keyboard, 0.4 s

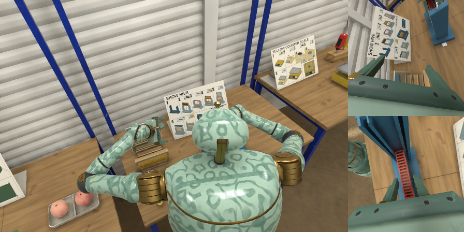R 174 1008 793, -41 89 -19, -42 0 91, 40. L -134 854 772, 47 64 61, 5 67 -74, 110. Base. Camera 1139, -7 70 71, 100 9 0

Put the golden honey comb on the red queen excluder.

R> r22 L> a17 f8 w12 k5 q2 l1 x40
